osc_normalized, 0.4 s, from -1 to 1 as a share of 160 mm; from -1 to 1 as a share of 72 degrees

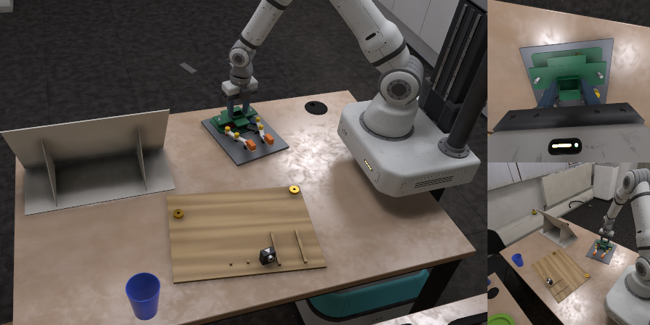R 441 -283 68, 0 -1 -100, -97 -22 0, 46. Base. Camera 895 994 1076, -27 -69 -67, -95 30 6

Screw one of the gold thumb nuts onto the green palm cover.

[-0.074, 0.355, 0.102, 0.003, 0.001, 0.091, 0.21, 0.000, 0.000, 0.000]
